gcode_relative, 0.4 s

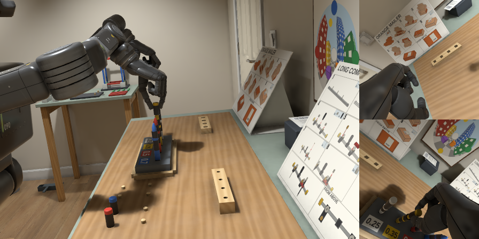R 495 35 167, 0 0 -100, 100 0 0, 4, tips 15 33 125, 16 59 126, 6 44 65, -10 42 58, -22 41 52. L 444 418 214, 0 0 -100, -100 0 0, 15, tips 17 -26 107, 17 -68 108, 6 -43 74, -9 -40 66, -21 -39 59. Base. Camera 581 -996 371, -2 97 -24, 100 0 -10

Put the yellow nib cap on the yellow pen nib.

T1 G91 G1 X-0.6 Y0.3 Z-10.0 A0.0 B0.0 C0.0 S0.0
T2 G91 G1 X0.0 Y0.0 Z0.0 A0.0 B0.0 C0.0 S14.6
